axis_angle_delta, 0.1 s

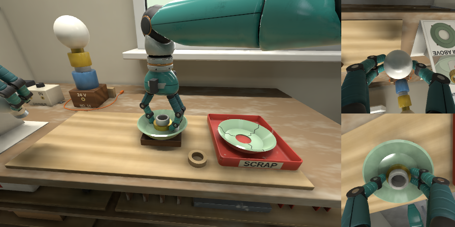R 532 95 58, 0 0 -100, -21 -98 1, 50, tips 0 -34 145, 12 33 146, -12 33 147. L 407 403 163, 37 17 -91, -6 99 16, 51, tips 0 35 145, 12 -33 146, -12 -32 146. Base. Head 9 29. Camera 196 15 278, 86 14 -49, 16 -99 0

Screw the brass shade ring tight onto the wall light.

right position: 0.1 0.0 0.0; rotation: 0.00 0.00 1.00 17.7; gripper: 6.4; thumb: 0.0 -0.8 0.0; index: 0.0 0.8 0.0; middle: 0.0 0.8 0.0
left position: 0.0 0.0 0.0; gripper: 3.6; thumb: 0.0 -1.8 -0.5; index: 0.0 1.5 -0.4; middle: 0.0 1.5 -0.4
head: 0.1 -0.1
